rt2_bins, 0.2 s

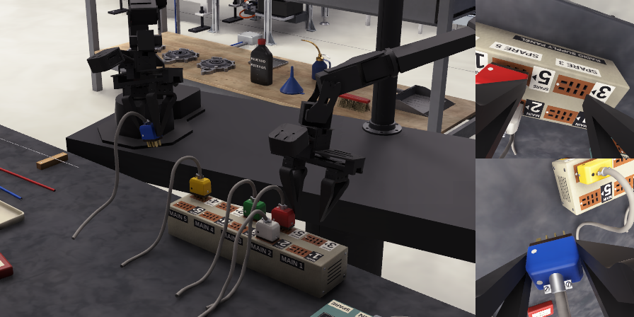R 372 -230 170, 30 22 -93, 20 94 29, 33. L 398 85 101, 25 -2 -97, 16 99 3, 45. Camera 1427 526 678, -80 -44 -40, -48 88 -1

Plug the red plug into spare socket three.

0 128 128 128 128 128 128 167 128 128 128 128 128 128 76
